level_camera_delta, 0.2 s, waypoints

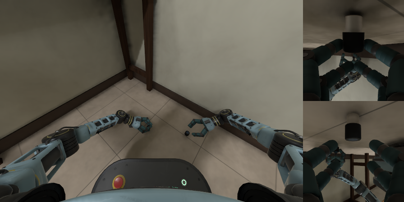R 278 652 289, -81 57 -14, 17 0 -98, 44, tips 19 -30 131, 19 30 131, -19 30 131, -19 -30 131. L -14 675 327, 86 52 -4, 5 0 100, 24, tips 19 20 130, 19 -21 131, -19 -7 127, -19 9 127. Base. Head 0 50. Camera 731, 0 77 64, 100 0 0

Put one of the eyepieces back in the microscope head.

R500500500500500500501t500500500i500500500m500500500r500501500 L494503500500500500485t500492498i500514495m500500500r500499499 B500500500 E499500
